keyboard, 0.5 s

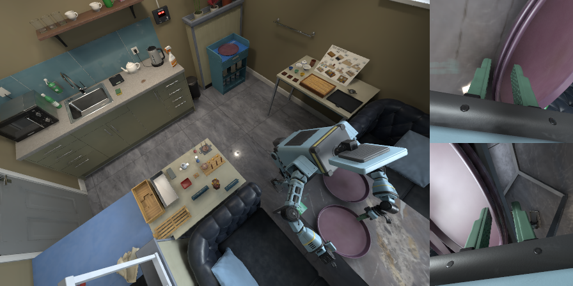R 682 1451 -75, 48 83 28, -72 56 -41, 30. L 982 1447 94, -50 83 -26, -72 -56 -40, 30. Base. Camera 2222, -9 86 50, 99 10 0

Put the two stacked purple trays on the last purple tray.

R> d2 r1 w6 x30 L> d1 f2 w3 x30
